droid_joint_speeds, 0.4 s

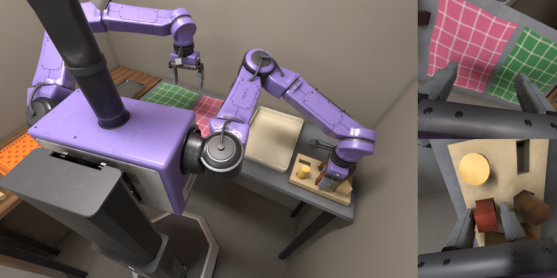R joints 105 -1 -76 119 109 -86 10, 252 -570 57, 3 1 -100, 98 -19 3, 43. L joints 127 15 73 96 95 99 -137, 424 -18 233, 0 0 -100, 0 100 0, 94. Torso joints 736. Base. Camera -206 -308 693, 62 21 -76, 30 -95 -2

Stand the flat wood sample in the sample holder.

[0.20, -0.19, -0.21, 0.09, -0.23, -0.19, 0.07, 0.55, 0.00, 0.01, 0.00, 0.01, 0.00, 0.00, 0.00, 0.00, 0.000, 0.000, 0.000, 0.000]
